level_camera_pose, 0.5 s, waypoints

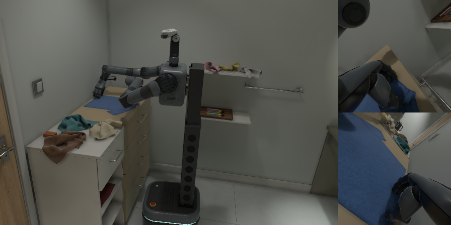R -559 767 2166, -20 98 3, -22 -1 -98, 50, tips 17 13 123, 27 80 125, 6 80 124, -16 80 121. L -236 768 2095, -1 100 0, -20 0 -98, 50, tips 16 -14 124, 27 -80 125, 6 -80 124, -16 -80 121. Base. Camera 1735, 2 38 92, 100 -5 0
R360692792480598503478499402050t500500500i500500500m500500500r500500500 L441692774499600500480500402050t500500500i500500500m500500500r500500500 B500500500

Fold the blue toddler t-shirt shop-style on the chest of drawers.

R360693792481598505478500402050i500501501 L441693774498600498480498402051t501501499
